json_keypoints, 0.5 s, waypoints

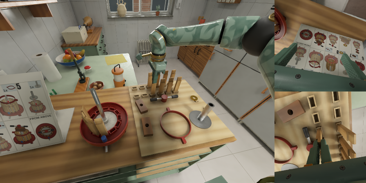R 570 -230 988, 0 -1 -100, 100 -8 0, 6. L 383 356 1142, 17 0 -99, 0 100 0, 110. Base. Head -16 43. Camera 170 -22 1319, 70 -20 -69, -27 -96 0
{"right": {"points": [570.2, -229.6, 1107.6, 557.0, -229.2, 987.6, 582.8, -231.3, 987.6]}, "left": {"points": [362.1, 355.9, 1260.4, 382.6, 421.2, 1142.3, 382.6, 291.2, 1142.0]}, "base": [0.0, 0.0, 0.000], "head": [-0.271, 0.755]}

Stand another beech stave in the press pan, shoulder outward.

{"right": {"points": [558.7, -187.6, 1162.3, 549.3, -184.4, 1042.3, 568.0, -191.4, 1042.3]}, "left": {"points": [361.9, 356.1, 1260.5, 382.5, 421.4, 1142.4, 382.4, 291.4, 1142.1]}}
